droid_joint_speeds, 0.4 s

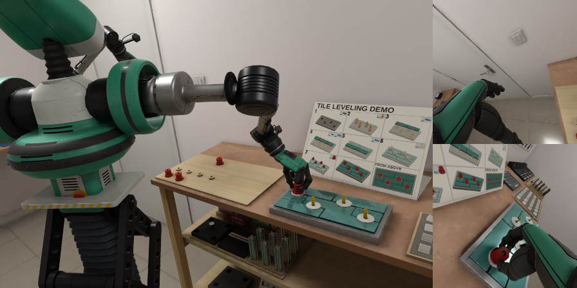R joints 84 104 -118 110 -134 79 -48, 221 -599 913, 1 0 -100, -34 -94 0, 19, tips 13 30 124, 24 65 125, 6 63 124, -10 40 63, -21 39 56. L joints 85 19 -49 87 47 -107 47, 547 61 1295, 0 0 -100, -100 0 0, 96, tips 15 12 123, 21 -106 124, 4 -106 125, -13 -107 122, -28 -104 102. Torso joints 374. Base. Camera -705 -555 1412, 92 21 -33, 18 -97 -13

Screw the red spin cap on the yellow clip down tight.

[-0.03, -0.57, 0.09, -0.97, 1.42, 0.49, 1.28, 0.96, 0.003, 0.005, 0.000, 0.000, 0.000, 0.000, -0.001, -0.004, 0.002, 0.000, 0.000, -0.006, -0.001, 0.001, -0.006, 0.00, 0.00, 0.00, 0.00, 0.00, 0.00, 0.00, 0.00, 0.000, 0.000, 0.000, 0.000, 0.000, 0.000, 0.000, 0.000, 0.000, 0.000, 0.000, 0.000, 0.000, 0.000, 0.000, 0.000, 0.000, 0.000, 0.000]
